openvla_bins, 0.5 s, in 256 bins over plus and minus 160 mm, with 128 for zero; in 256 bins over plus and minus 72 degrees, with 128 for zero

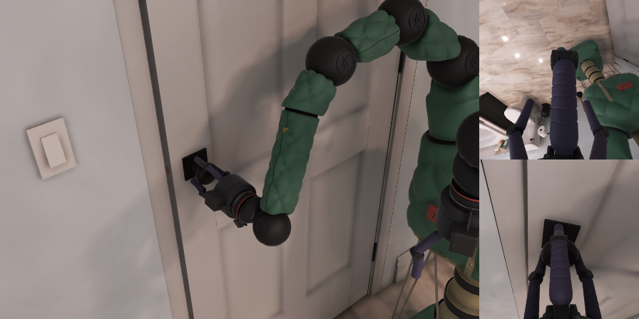R -84 26 1263, -61 -45 65, 53 -84 -8, 52. L 323 170 835, 5 80 60, -58 -46 67, 102. Camera 1790, -5 -80 -60

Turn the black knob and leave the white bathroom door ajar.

180 158 84 142 127 107 107 128 128 128 128 128 128 255
